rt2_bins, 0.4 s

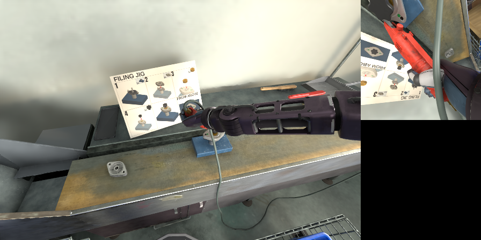R 512 158 235, 69 73 4, -37 40 -84, 0, tips 46 50 81, 21 41 96, 6 21 71, -6 22 73, -16 23 69. Base. Head 22 45. Camera 128 30 578, 66 26 -71, 37 -93 0

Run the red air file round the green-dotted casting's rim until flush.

0 133 129 129 128 131 119 255 128 128 128 128 128 128 128 128 128 129 127 127 128 128 128 128 128 128 128 128
